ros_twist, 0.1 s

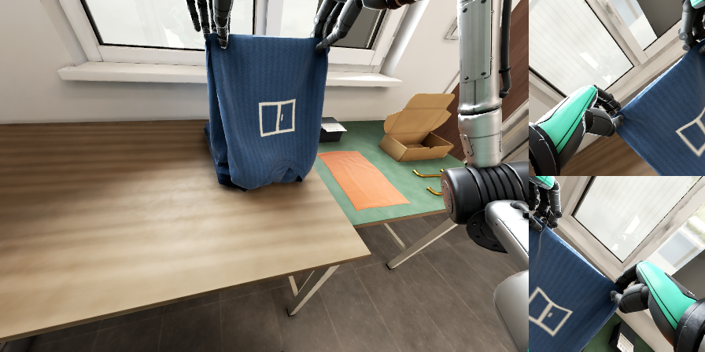R 643 -272 1123, 44 14 -89, 85 27 46, 2, tips 18 44 121, 19 62 126, 4 60 126, -12 54 122, -27 56 109. L 632 -62 1125, 45 -5 -89, -88 13 -45, 1, tips 18 -43 122, 22 -60 126, 4 -58 125, -12 -54 122, -27 -55 110. Base. Head -16 26. Camera 216 -26 1162, 70 -25 -67, -26 -96 8

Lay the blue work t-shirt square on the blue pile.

right_twist: {linear: {x: 0.065, y: 0.007, z: -0.053}, angular: {x: -0.04, y: 0.13, z: 0.06}}
right_gripper: {position: 0.000}
right_thumb: {thumb_x: 0.000, thumb_y: 0.000, thumb_z: 0.000}
right_index: {index_x: 0.000, index_y: 0.000, index_z: 0.000}
right_middle: {middle_x: 0.000, middle_y: 0.000, middle_z: 0.000}
right_ring: {ring_x: 0.000, ring_y: 0.000, ring_z: 0.000}
right_little: {little_x: 0.000, little_y: 0.000, little_z: 0.000}
left_twist: {linear: {x: 0.059, y: 0.006, z: -0.052}, angular: {x: 0.03, y: 0.14, z: 0.08}}
left_gripper: {position: 0.000}
left_thumb: {thumb_x: 0.000, thumb_y: 0.000, thumb_z: 0.000}
left_index: {index_x: 0.000, index_y: 0.000, index_z: 0.000}
left_middle: {middle_x: 0.000, middle_y: 0.000, middle_z: 0.000}
left_ring: {ring_x: 0.000, ring_y: 0.000, ring_z: 0.000}
left_little: {little_x: 0.000, little_y: 0.000, little_z: 0.000}
cmd_vel: {linear: {x: 0.000, y: 0.000}, angular: {z: 0.00}}
head: {pan: 0.00, tilt: 0.00}
